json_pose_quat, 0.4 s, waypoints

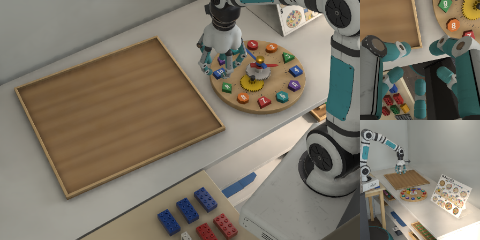R 467 -112 216, 0 0 -100, -100 -8 0, 52, tips 0 -34 147, 33 -11 147, 20 27 147, -20 28 147, -32 -10 147. Base. Camera -101 772 1316, 38 -48 -79, -77 -64 2
{"arm": {"position": [0.467, -0.112, 0.216], "rotation": [0.000, -0.735, 0.679, 0.001], "gripper": 0.052, "thumb": [0.000, -0.034, 0.147], "index": [0.033, -0.011, 0.147], "middle": [0.020, 0.027, 0.147], "ring": [-0.020, 0.028, 0.147], "little": [-0.032, -0.010, 0.147]}, "base": [0.000, 0.000, 0.000]}

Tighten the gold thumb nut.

{"done": true}
